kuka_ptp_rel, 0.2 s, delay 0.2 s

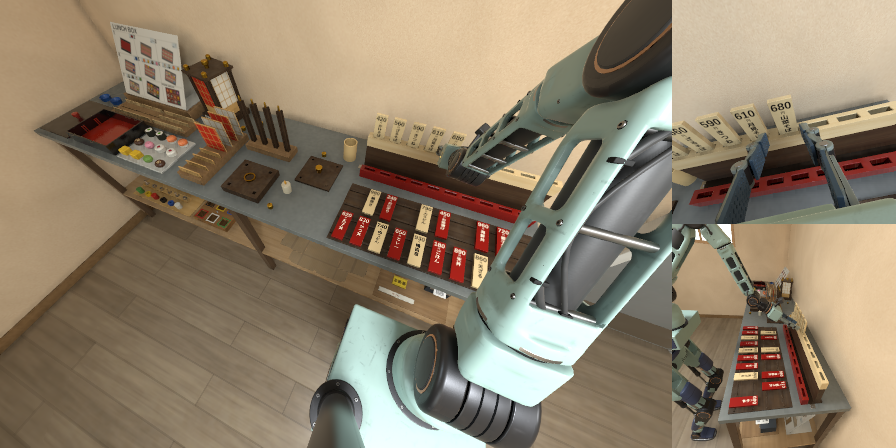R joints 0 31 5 122 7 -32 -7, 672 33 218, 85 1 -52, 2 -100 1, 55. Torso joints 396. Base. Camera -17 162 718, 49 20 -85, 38 -92 0

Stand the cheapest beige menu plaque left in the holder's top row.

PTP_REL {A1 -0.55, A2 -3.87, A3 0.34, A4 -0.83, A5 -0.87, A6 12.46, A7 -0.68}
